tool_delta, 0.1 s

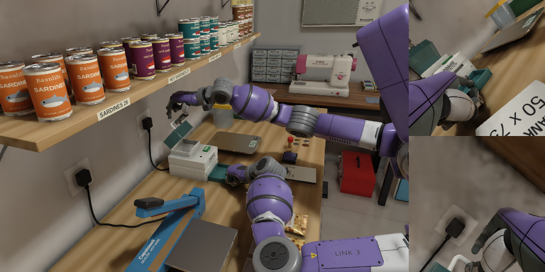R -134 373 939, -47 85 23, -79 -52 32, 9, tips 15 26 125, 17 56 124, 6 44 74, -10 40 65. L 82 596 798, -23 95 21, 53 30 -79, 0, tips 33 -78 95, 29 -113 120, 5 -40 64, -10 -38 59. Camera 587, -2 44 90, 100 5 0

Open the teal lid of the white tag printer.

R500517512490498500502t500500500i499506501 L501504506497500501500t500500500i501516505m500500500r500499500
